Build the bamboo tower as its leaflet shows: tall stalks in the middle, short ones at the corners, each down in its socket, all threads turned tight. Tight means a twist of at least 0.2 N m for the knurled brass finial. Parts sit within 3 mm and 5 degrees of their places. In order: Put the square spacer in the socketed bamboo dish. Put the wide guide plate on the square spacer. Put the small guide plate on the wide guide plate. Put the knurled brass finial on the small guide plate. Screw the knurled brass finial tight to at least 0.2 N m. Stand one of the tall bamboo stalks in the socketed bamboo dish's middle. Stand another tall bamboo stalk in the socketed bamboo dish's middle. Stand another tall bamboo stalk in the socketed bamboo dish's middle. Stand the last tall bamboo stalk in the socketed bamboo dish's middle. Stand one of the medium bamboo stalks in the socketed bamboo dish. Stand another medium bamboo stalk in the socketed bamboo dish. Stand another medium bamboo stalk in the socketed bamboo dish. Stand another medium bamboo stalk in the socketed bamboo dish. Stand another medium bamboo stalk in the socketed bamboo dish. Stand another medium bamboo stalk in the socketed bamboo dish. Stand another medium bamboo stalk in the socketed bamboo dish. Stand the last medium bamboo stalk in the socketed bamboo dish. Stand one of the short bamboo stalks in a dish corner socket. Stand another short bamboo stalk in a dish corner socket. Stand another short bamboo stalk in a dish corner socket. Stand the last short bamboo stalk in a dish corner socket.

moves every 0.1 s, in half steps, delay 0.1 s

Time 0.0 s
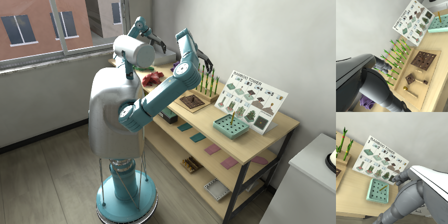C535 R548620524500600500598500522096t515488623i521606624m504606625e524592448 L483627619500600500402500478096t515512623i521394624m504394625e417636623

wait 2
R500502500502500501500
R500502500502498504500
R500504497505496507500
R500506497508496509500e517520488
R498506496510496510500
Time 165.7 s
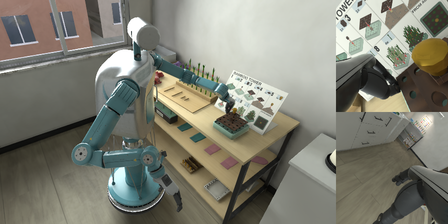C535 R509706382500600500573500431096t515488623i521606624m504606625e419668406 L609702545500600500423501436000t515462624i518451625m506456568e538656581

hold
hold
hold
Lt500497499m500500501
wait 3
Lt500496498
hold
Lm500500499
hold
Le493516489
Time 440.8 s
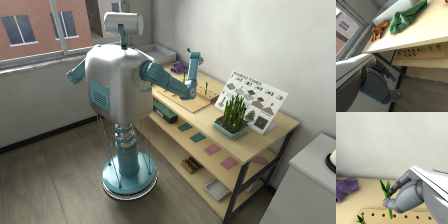C535 R558657646466571561587500549000t516535624i516556625m506544563e537669547 L380705682500600500494500400013t515473624i515433625m506457574e334670601

R505436507502470501500
R502442507500476500500
R501454506500484500500
R500466503500492500500
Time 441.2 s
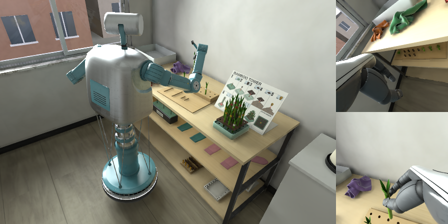C535 R558644647454571553576500566000t516535624i516556625m506544563e543658551 L380705682500600500494500400013t515473624i515433625m506457574e334670601

R502482501
hold
hold
B500499500
B499493497
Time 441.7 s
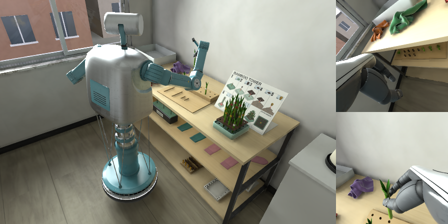C535 R559641647453571552574500567000t516535624i516556625m506544563e544655553 L380705682500600500494500400013t515473624i515433625m506457574e334670601

B496481493
B493467488
B490455484
B488447481
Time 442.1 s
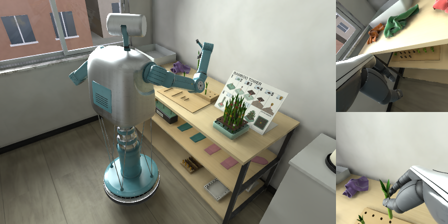C535 R568641636455571554576500565000t516535624i516556625m506544563e549655545 L390706676501600500492500400013t515473624i515433625m506457574e340670597

B487443479
R500500500500498500500 B487442478
R500500500 B488444479
B490451482
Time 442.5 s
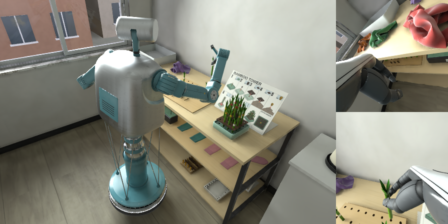C535 R590641606458571556580500561000t516535624i516556625m506544563e565655517 L416705657500600500485500401013t515473624i515433625m506457574e359670583

B492460486
B494472490
B496485494
B499493497
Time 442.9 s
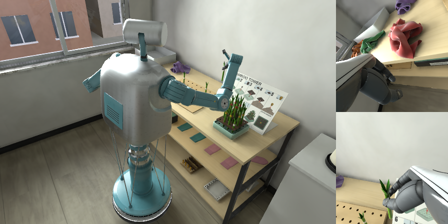C535 R603641588460571558582500558000t516535624i516556625m506544563e575655497 L430705645500600501481501402013t515473624i515433625m506457574e373670571

B499488495
B498475491
B497460486
B496449482
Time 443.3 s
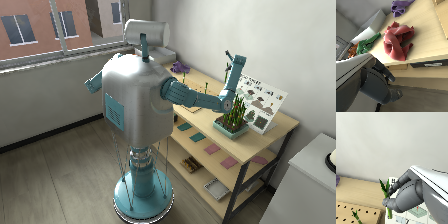C535 R609641578461571558583500556000t516535624i516556625m506544563e579655489 L438706640501600500479500402013t515473624i515433625m506457574e379670567

B495443480
B495441479
B495441479
B496446481
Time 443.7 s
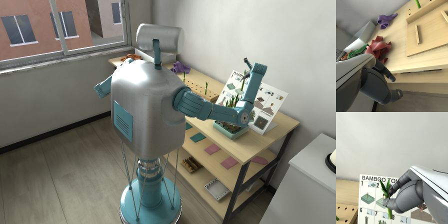C535 R630641549465571561586499550000t516535624i516556625m506544563e594654463 L463705621500600500473500404013t515473624i515433625m506457574e398670553

B496454484
B497465487
B498478492
B499492497
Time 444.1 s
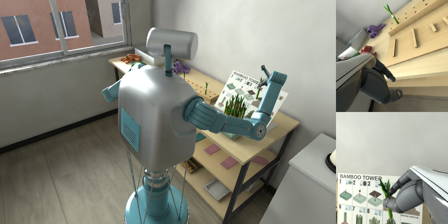C535 R644641525468571563589500546000t516535624i516556625m506544563e605655440 L481705605500600501469501405013t515473624i515433625m506457574e414670540

hold
hold
hold
hold
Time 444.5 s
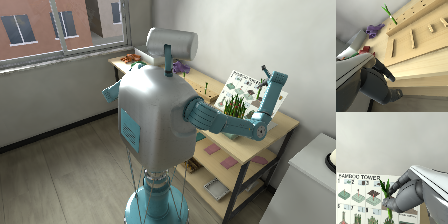C535 R644641525468571562589500546000t516535624i516556625m506544563e605655438 L481706605500600500468500405013t515473624i515433625m506457574e415670539

hold
hold
R497506497500496500500
R494510492500490500500
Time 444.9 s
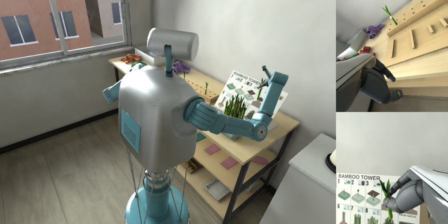C535 R644641525468571562589499546000t516535624i516556625m506544563e606654438 L481705605500600500468500405013t515473624i515433625m506457574e415670539

R489514491500484500500
R488518490500480500500
R486520489500474500500
R486520489500468500500
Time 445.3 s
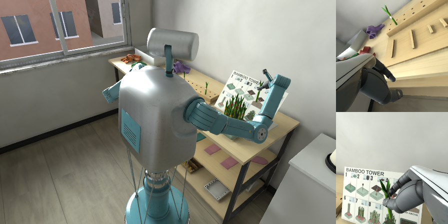C535 R642645523460571558582499557000t516535624i516556625m506544563e605656436 L481705605500600500468500405013t515473624i515433625m506457574e415670539

R486522489500464500500
R486522489500464500500
R485520487500466500500
R485520487502468501500
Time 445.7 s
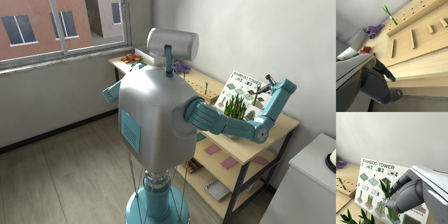C535 R638649520447571546565499576000t516535624i516556625m506544563e606655435 L481705605500600500468500405013t515473624i515433625m506457574e415670539

R486520489499472502500
R488518493499478502500
R489514494500484500500
R491512492500488500500
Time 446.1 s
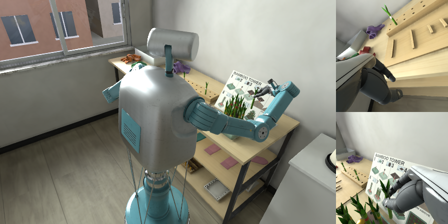C535 R635653517439571535550499587000t516535624i516556625m506544563e606654436 L481705605500600500468500405013t515473624i515433625m506457574e415670539

hold
hold
hold
R503514497
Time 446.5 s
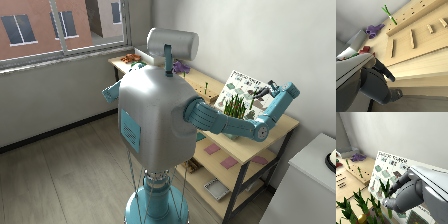C535 R634654516438571533546499589000t516535624i516556625m506544563e606654436 L481705605500600500468500405013t515473624i515433625m506457574e415670539

R505530494
R502550494
R497564497
R487568503
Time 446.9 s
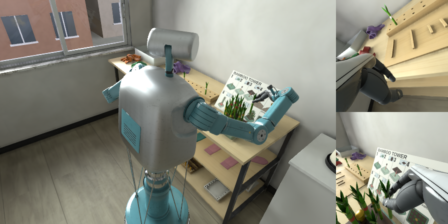C535 R635662515438571533546500589000t516535624i516556625m506544563e605657435 L481705605500600500468500405013t515473624i515433625m506457574e415670539

R480562509
R481548510
R485532509t500511496i501491497m500501499
R491518505
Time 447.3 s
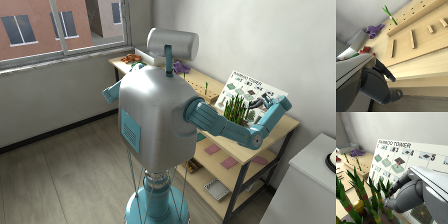C535 R631674517438571533546500589000t516535624i516556625m506544563e601664434 L481705605500600500468500405013t515473624i515433625m506457574e415670539

R496510502
hold
hold
hold
R502502501
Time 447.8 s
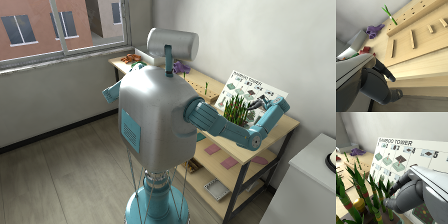C535 R630676517438571533546499589001t515535624i516557625m506545563e600665434 L481705605500600500468500405013t515473624i515433625m506457574e415670539

R502506501
R502510501
R500510500
R500508500
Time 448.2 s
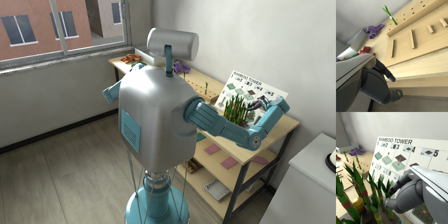C535 R631677517438571533546500589001t515535624i516557625m506545563e600665434 L481705605500600500468500405013t515473624i515433625m506457574e415670539

R500506500t502510497
R500506500
R500506500
R500506500
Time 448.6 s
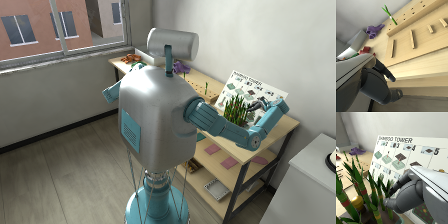C535 R630678517438571533546500589001t515535624i516557625m506545563e600666434 L481705605500600500468500405013t515473624i515433625m506457574e415670539

R500506500
R500508500
R500510500
R500512500
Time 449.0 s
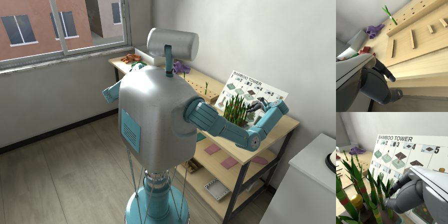C535 R630680517438571533546499589001t515535624i516557625m506545563e599666434 L481705605500600500468500405013t515473624i515433625m506457574e415670539

R500512500
R498512499
R498510499
R500510500
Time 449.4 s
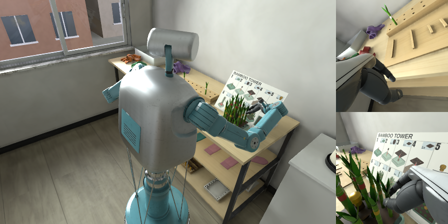C535 R630683517438571533546500589001t515535624i516557625m506545563e599667433 L481705605500600500468500405013t515473624i515433625m506457574e415670539

R500512500
R500512500
R500512500
R500512500
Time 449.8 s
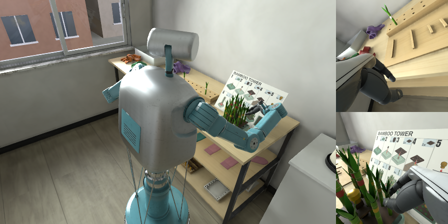C535 R630685517438571533546500589001t515535624i516557625m506545563e598668433 L481705605500600500468500405013t515473624i515433625m506457574e415670539

R500512500
R500512500
R500512500
R500512500
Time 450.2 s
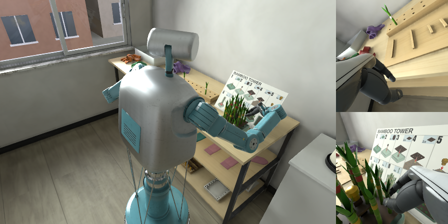C535 R630687517438571533546500589001t515535624i516557625m506545563e598669433 L481705605500600500468500405013t515473624i515433625m506457574e415670539

R500512500
R500512500501500498500
R498510499
R500510497
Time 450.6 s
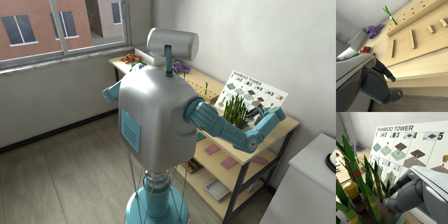C535 R630690517438571533546499589001t515535624i516557625m506545563e597669433 L481705605500600500468500405013t515473624i515433625m506457574e415670539

R501512498
R501512498502500501500
R500512500503500500500
hold
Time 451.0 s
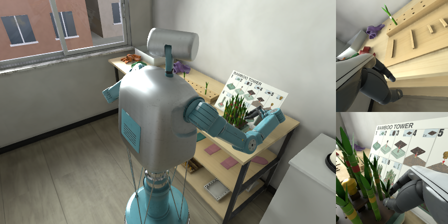C535 R630692517438571534546498589001t515535624i516557625m506545563e597670433 L481705605500600500468500405013t515473624i515433625m506457574e415670539

hold
R500500500
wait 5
Rt500507498i501493498
R499500502t500502499i500498499
Rt500499500i500501500
Rt500499500i500501500
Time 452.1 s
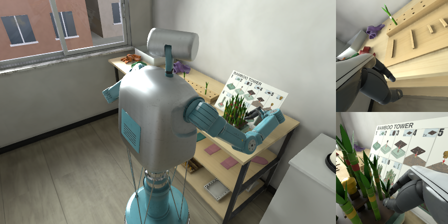C535 R630693517438571534546498589002t515534624i516558625m506545563e596670433 L481705605500600500468500405013t515473624i515433625m506457574e415670539

Rt500498500i500502500
Rt500498500i499502500
Rt500494500i499508500m500500502
Ri499507500m500499505
Rm500497506
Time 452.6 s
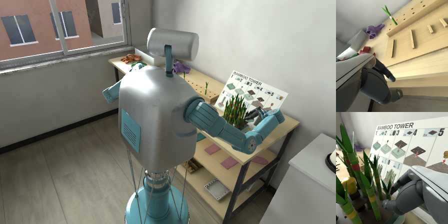C535 R630693517438571534546498589009t515530624i515563625m506545564e596670433 L481705605500600500468500405013t515473624i515433625m506457574e415670539

Rm500500505
R501498498m500501504
R511490493m500501504
R521480487m500500502
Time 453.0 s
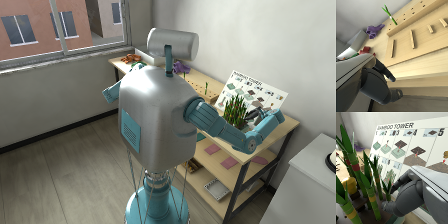C535 R631692517438571534546498589013t515528624i515567625m506544570e596670433 L481705605500600500468500405013t515473624i515433625m506457574e415670539

R535470477498502499500m500500502
R539464462497506497500m500500502
R530474432494514492500
R518490406492520488500m500500502
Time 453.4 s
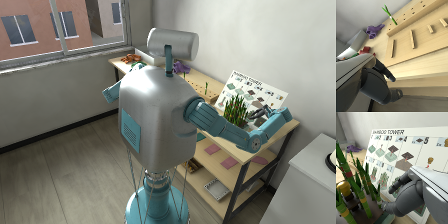C535 R638686511440572535549498587013t515527624i515567625m506544573e600667431 L481705605500600500468500405013t515473624i515433625m506457574e415670539

R501506392489526485500
R490516390487528484500
R483522392486530483500
R480522395484530484500
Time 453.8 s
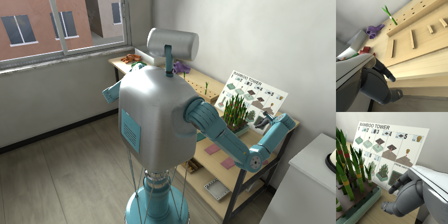C535 R638688488457581539565498576013t515527624i515567625m507544574e595674409 L481705605501600500468500405013t515473624i515433625m506457574e415670539

R479522400483530486500
R479524403482530488500
R481524407482530488500e440502425
R483524408479530488500e441502436
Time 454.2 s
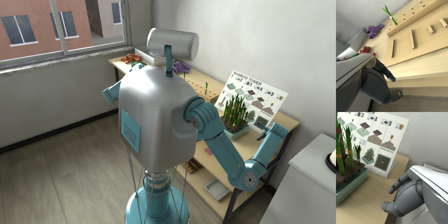C535 R635693466475590536581499559013t515527624i515567625m507544574e583677388 L481705605501600500468500405013t515473624i515433625m506457574e415670539

R486522408478530489500e442498444
R486522408478530492500e443496450
R487520406478530492500e444496458
R488522405477530494500
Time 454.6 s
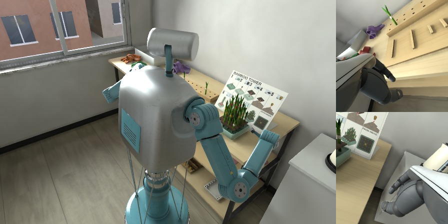C535 R633698446490596526592499540013t515527624i515567625m507544574e570676375 L481705605500600500468500405013t515473624i515433625m506457574e415670539

R492520403477532494500
R492520400477532496500
R493518398478528498500
R494518401480526499500
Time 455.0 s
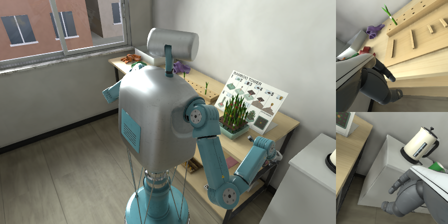C535 R631702425498599512598499518013t515527624i515567625m507544574e558675368 L481705605500600500468500405013t515473624i515433625m506457574e415670539

R493516414484520500500
R495512428487514500500
R496508448492510501500
R500506466494506501500
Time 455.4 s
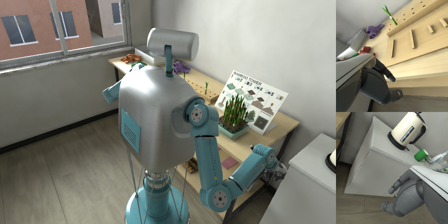C535 R630705407500600501600500505013t515527624i515567625m507544574e549674363 L481705605500600500468500405013t515473624i515433625m506457574e415670539

R500504484
R499502494
hold
hold
L508492509500500497500
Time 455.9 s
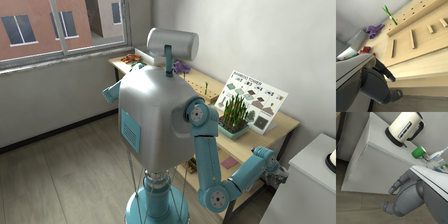C535 R630705404500600500600500503013t515527624i515567625m507544574e547673363 L481705605500600500468500405013t515473624i515433625m506457574e415670539

L519482521498498496500
L527468533498496493500
L536454541496494489500
L543438551496492483500
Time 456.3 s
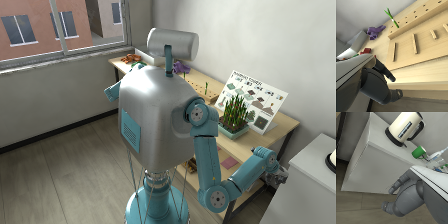C535 R630705404500600500600500503013t515527624i515567625m507544574e547673363 L485702609503600499470500405013t515473624i515433625m506457574e418670544

L547428560494490479500
L547422565494488476500
L548424568493488474500
L551430573494486469500
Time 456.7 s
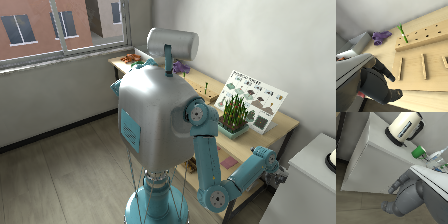C535 R630705404500600500600500503013t515527624i515567625m507544574e547673363 L495687621518598496477500403013t515473624i515433625m506457574e426667558

L551440579494484466500
L552458582495484465500
L553478583497484463500
L558502584498484465500
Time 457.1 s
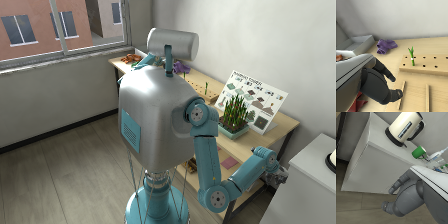C535 R630705404500600500600500503013t515527624i515567625m507544574e547673363 L506674637540591494487499401013t515473624i515433625m506457574e436662570

L562524585500484466500
L564542579501484467500
L563552568502486473500
L557554550501490480500
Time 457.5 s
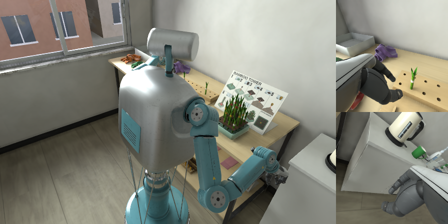C535 R630705404500600500600500503013t515527624i515567625m507544574e547673363 L519677655562578498498499400013t515473624i515433625m506457574e450664574

L551550532501494486500
L538540516504496493500
L527528505
L514514499
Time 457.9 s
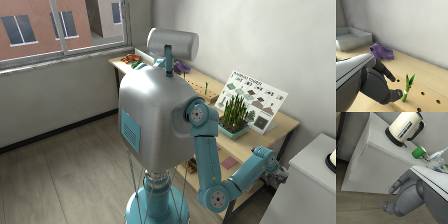C535 R630705404500600500600500503013t515527624i515567625m507544574e547673363 L530686664571571502503499400013t515473624i515433625m506457574e462667575

hold
hold
L500502500
L503504500
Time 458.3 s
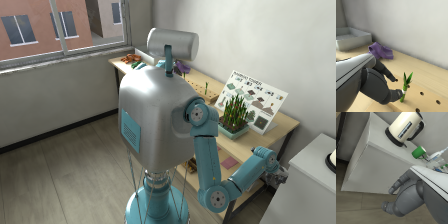C535 R630705404500600500600500503013t515527624i515567625m507544574e547673363 L532688664571571503503500400013t515473624i515433625m506457574e464667575

L517514501
L532526503
L534530502
L529524503
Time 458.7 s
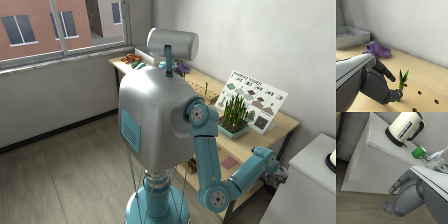C535 R630705404500600500600500503013t515527624i515567625m507544574e547673363 L536692664571571502503500400013t515473624i515433625m506457574e467667575

L517512501
hold
hold
Lt500498500i500503500
Lt500496500i500505500
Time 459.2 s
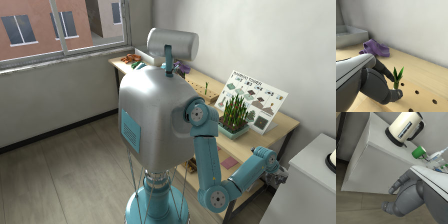C535 R630705404500600500600500503013t515527624i515567625m507544574e547673363 L539694664570571503503500400012t515472624i515433625m506457574e471667575

L497502500i500505500
Lt500496500i501506500
Lt500497500i501506500
Lt500497500i501506500
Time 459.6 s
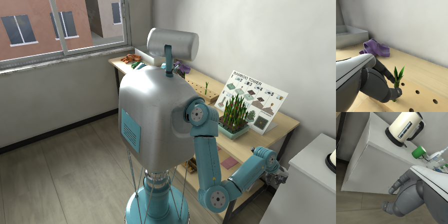C535 R630705404500600500600500503013t515527624i515567625m507544574e547673363 L539694664570571503503500400005t516468624i516440626m506457574e471667575

Lt499497500i500506500
Lt499500500i500502500
Lt500496499i501505498
Lt501491497i502509496m500500497
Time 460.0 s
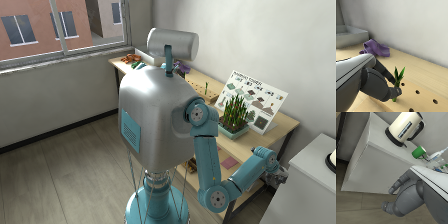C535 R630705404500600500600500503013t515527624i515567625m507544574e547673363 L539694664571571503503500400003t515468625i516443626m506457574e471667575

Lt501489497i501510496
Lm500500497
Lt501489497i501510497m500500497
Lm500500497
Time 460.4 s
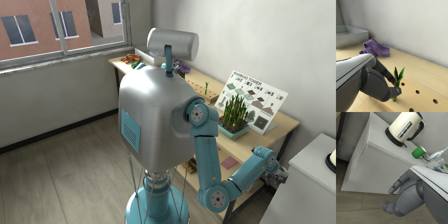C535 R630705404500600500600500503013t515527624i515567625m507544574e547673363 L539694664570571503503500400001t515466624i516444625m506457571e471667575

Li502511496m500500497
hold
L500498500m500500497
L500484500
L500468500
